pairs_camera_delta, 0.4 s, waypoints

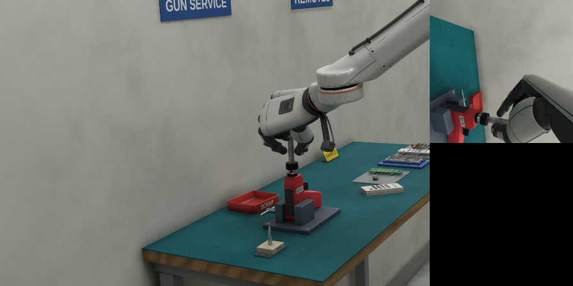R 174 14 1573, 24 47 85, -95 -7 30, 5, tips 21 48 176, 22 85 178, 9 62 105, -14 57 94, -30 56 85. Base. Camera 1305, -7 -98 -20

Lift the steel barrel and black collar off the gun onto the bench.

position x=+1 y=+4 z=+4 grip=+1 thumb thumb_x=+0 thumb_y=+0 thumb_z=+0 index index_x=+0 index_y=+0 index_z=+0 middle middle_x=+0 middle_y=+0 middle_z=+0 ring ring_x=-1 ring_y=+0 ring_z=+0 little little_x=+0 little_y=+0 little_z=+0
